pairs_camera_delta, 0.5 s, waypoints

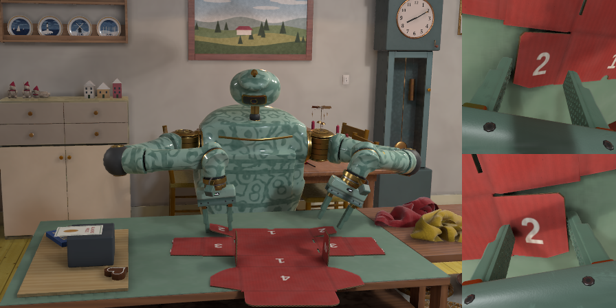R -36 216 1744, 8 98 18, -99 9 -6, 56. L 294 194 1747, -45 88 14, -89 -44 -10, 56. Base. Camera 545, 1 -98 -18

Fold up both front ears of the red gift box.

R: position x=+0 y=+0 z=+0 rotation rx=+0.0 ry=+0.2 rz=+0.1 | L: position x=-13 y=+13 z=+2 rotation rx=+0.1 ry=+0.0 rz=+0.8 | base forward=+0 left=+0 turn_left=+0.0
